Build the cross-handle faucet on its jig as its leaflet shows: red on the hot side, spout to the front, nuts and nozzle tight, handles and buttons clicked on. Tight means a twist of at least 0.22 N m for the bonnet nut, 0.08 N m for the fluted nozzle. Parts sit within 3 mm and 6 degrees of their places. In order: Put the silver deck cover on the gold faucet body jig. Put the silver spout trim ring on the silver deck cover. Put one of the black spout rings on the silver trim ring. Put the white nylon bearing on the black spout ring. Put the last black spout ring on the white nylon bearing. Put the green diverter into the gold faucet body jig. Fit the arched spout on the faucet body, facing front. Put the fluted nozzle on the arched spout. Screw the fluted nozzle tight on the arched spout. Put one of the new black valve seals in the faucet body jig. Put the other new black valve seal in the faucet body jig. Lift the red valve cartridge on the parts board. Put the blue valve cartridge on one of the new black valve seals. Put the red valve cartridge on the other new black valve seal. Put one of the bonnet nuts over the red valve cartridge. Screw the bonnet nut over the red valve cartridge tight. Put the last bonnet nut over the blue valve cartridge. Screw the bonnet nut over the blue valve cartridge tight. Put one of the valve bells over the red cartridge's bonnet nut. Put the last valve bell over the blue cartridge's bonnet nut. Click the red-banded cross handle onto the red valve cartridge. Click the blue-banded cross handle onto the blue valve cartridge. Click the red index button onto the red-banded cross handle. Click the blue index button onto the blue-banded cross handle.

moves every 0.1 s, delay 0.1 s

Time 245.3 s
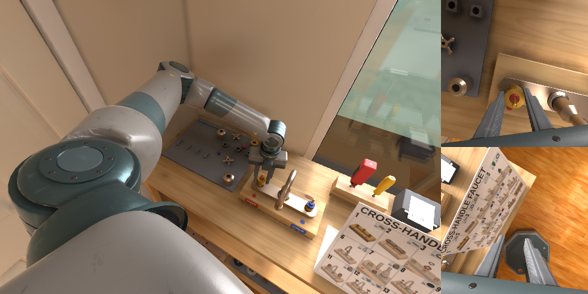C548 R622603250500600500478500402040e647536168 L542679366500600500598500481038e467576383 E547548

L500500500500530500500
L500500500500532500500
L500500500500525500500
hold
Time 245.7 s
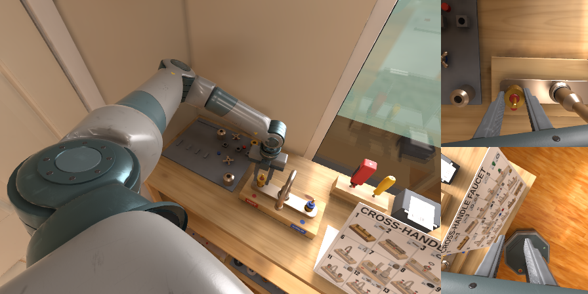C548 R622603250500600500478501402040e647537169 L543679366500600500590500457038e468575383 E547548

hold
hold
hold
hold
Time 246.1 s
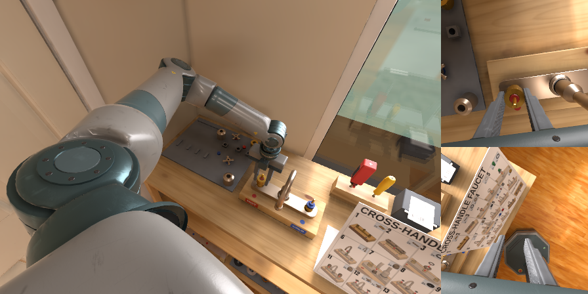C548 R622603250500600500478500402040e647537169 L543679366500600500584500446038e468574383 E547548

L500499500
L500498500
hold
L500497500
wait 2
L500498500500500500514
hold
L495499492500500500494
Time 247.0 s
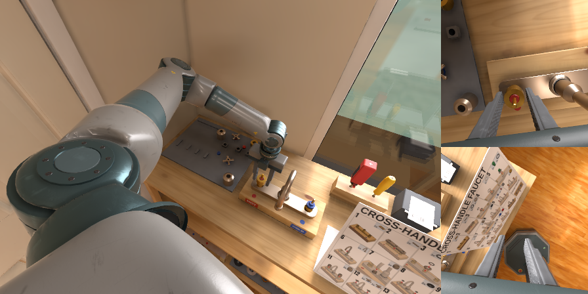C548 R622603250500600500478500402040e647536168 L543679366500600500584500446052e468574383 E547548

L486501478
L488502479
L503502495
L517501519
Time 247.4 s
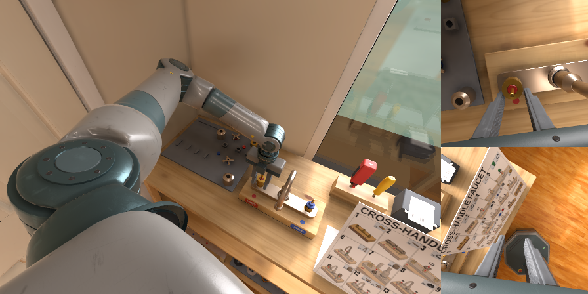C548 R622603250500600500478500402040e647536168 L540679361500600500584500446040e466575383 E547548

L524500537
L516499532
L497499510e497496501
L480499483
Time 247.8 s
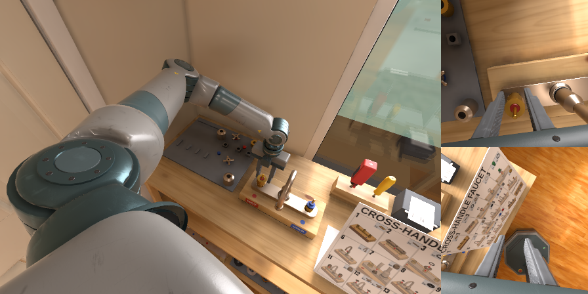C548 R622603250500600500478500402040e647536168 L546680370500600500584500446040e470575383 E547548

L473499463
L483498466
L502499489
L519499516
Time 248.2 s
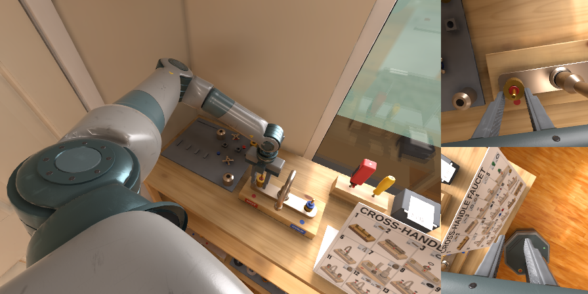C548 R622603250500600501478501402040e647537168 L539679362500600500584500446040e466575383 E547548

L525500537
L516500532
L497499509
L479498482
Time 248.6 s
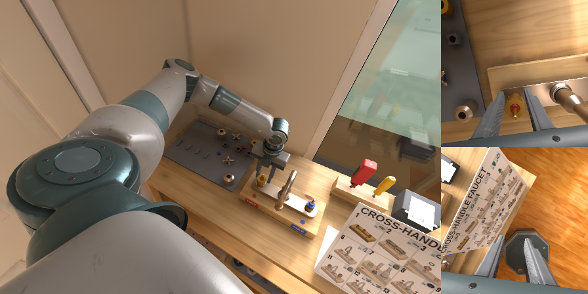C548 R622603250500600500478500402040e647537168 L545680370499600500584500446040e470575383 E547548

L473498462
L483498467e495501500
L502499489e510499500
L519499517
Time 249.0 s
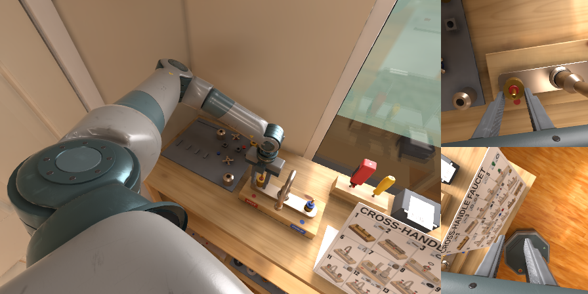C548 R622603250500600501478501402040e647537168 L540679362500600500584500446040e466575383 E547548

L525500537
L516499532
L497499509
L479499482
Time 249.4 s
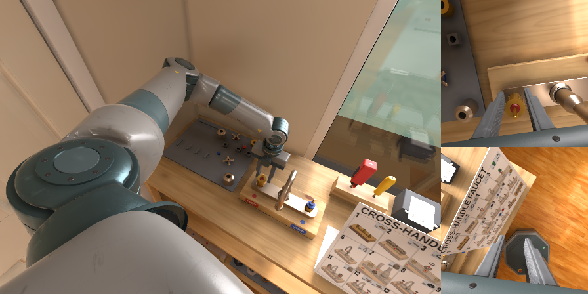C548 R622603250500600500478500402040e647536168 L546679370500600500584500446040e470574383 E547548

L473499462
L483499467
L502499489
L519499517
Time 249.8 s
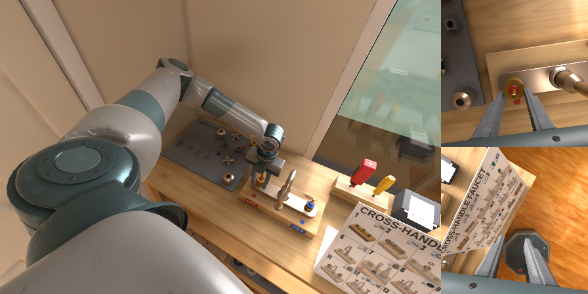C548 R622603250500600501478501402040e647536168 L539679362500600500584500446040e466574384 E547548

L525500537
L516499532
L497499509
L480498482e487498501
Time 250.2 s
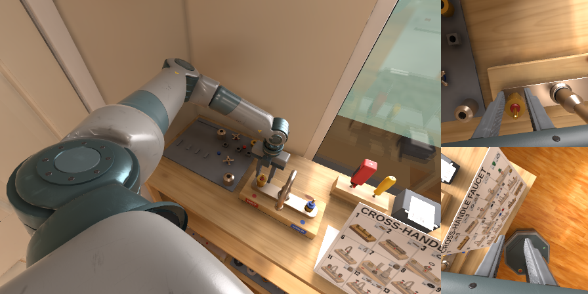C548 R622603250500600500478500402040e647536168 L545680370499600500584500446040e470575383 E547548

L473498462e484499501
L483498467
L502499489
L519499517
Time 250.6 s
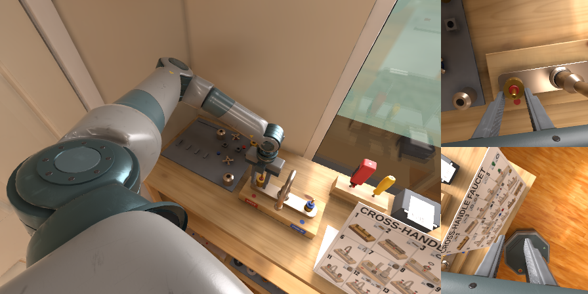C548 R622603250500600501478501402040e647536168 L539679362500600500584500446040e466574384 E547548

L526500537
L516500532
L496499509
L479499482
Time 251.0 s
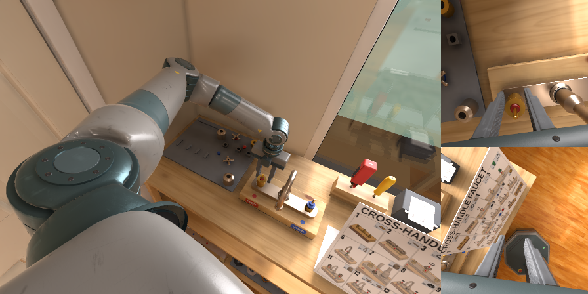C548 R622603250500600500478500402040e647536168 L546680370499600500584500446040e470574383 E547548

L473498462
L483499467
L503499490
L519500517
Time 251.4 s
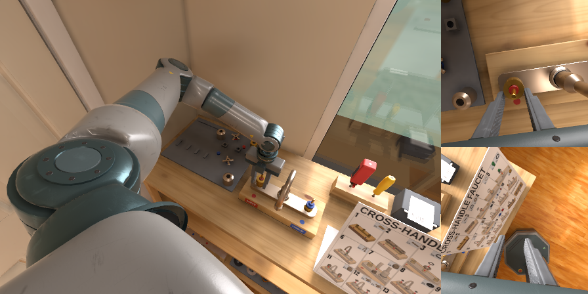C548 R622603250500600501478501402040e647536168 L539679362500600500584500446040e466575384 E547548

L525500537e521495500
L515499532e511494501
L496498509e497496501
L479499482
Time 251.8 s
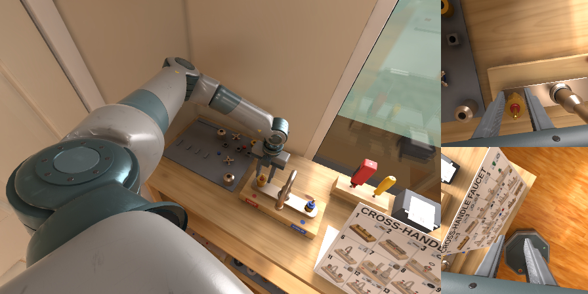C548 R622603250500600500478500402040e647536168 L546680370500600500584500446040e471574383 E547548

L473498462
L483499466
L502499489
L519499516
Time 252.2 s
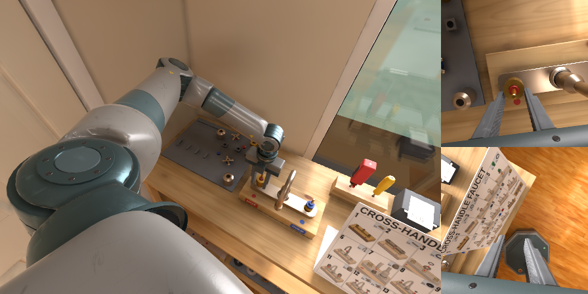C548 R622603250500600501478501402040e647536168 L539679362500600500584500446040e466574384 E547548

L526500537
L516499532
L497499509
L480499482
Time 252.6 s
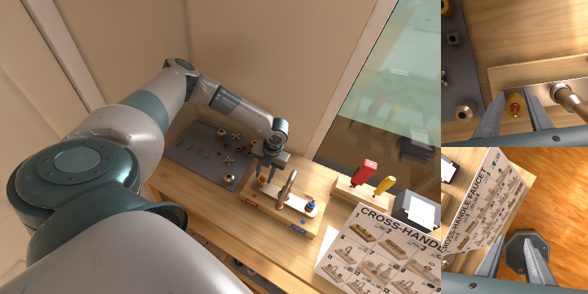C548 R622603250500600500478500402040e647537168 L545680370499600500584500446040e470574383 E547548

L473498462e485500501
L476498460
L484499472
L493499486
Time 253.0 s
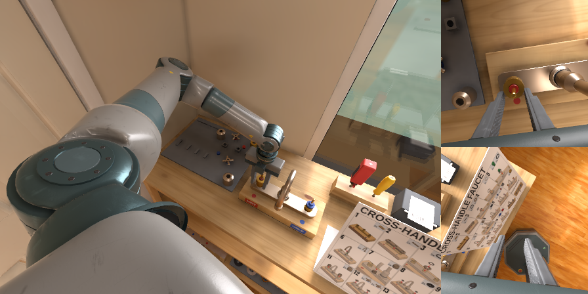C548 R622603250500600501478501402040e647536168 L539679361500600500584500446040e466574384 E547548

hold
hold
hold
hold
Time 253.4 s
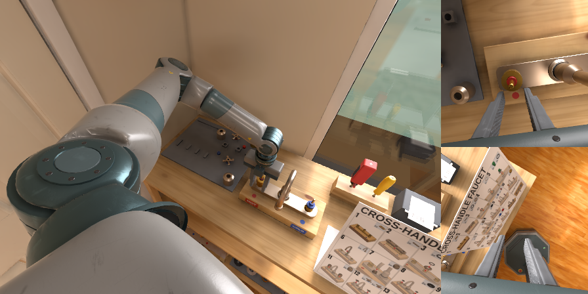C548 R622603250500600500478500402040e647536168 L538679359500600500584500446040e465574383 E547548

L511499511
L522499524
L528499538
L523499541
